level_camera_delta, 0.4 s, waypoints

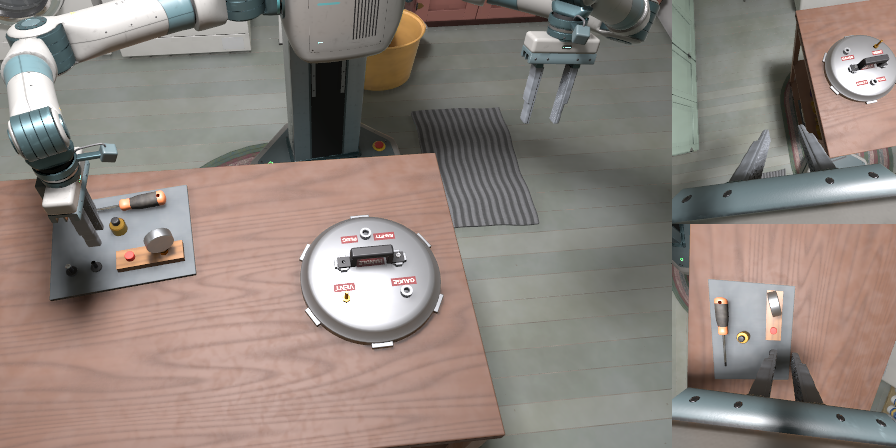R -433 939 566, 1 100 -8, 13 -8 -99, 26. L 440 864 813, -2 93 -36, -100 -5 -7, 52. Base. Camera 1109, 2 85 53, 100 -3 0

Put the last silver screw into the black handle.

R413564498507500501500 L500500500 B500500500
